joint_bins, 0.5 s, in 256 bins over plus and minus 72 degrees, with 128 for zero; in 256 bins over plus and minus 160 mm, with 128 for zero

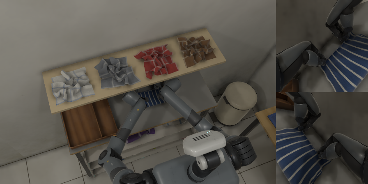R joints 24 13 -22 81 16 -54 8, 667 -116 38, 10 4 -99, 93 34 11, 0, tips 15 40 125, 24 50 125, 6 51 126, -13 48 121. L joints 37 18 -48 74 15 -49 36, 671 7 42, 11 -5 -99, -93 35 -12, 0, tips 16 -41 125, 24 -53 126, 6 -50 126, -13 -48 121. Torso joints 645. Base. Camera -73 291 1501, 44 -19 -88, -34 -94 3

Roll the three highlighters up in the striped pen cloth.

133 127 128 119 130 129 127 1 128 128 128 128 128 128 128 128 128 128 128 128 132 126 128 120 132 129 125 1 128 127 128 128 128 128 128 128 128 128 128 128 128 128 128 128
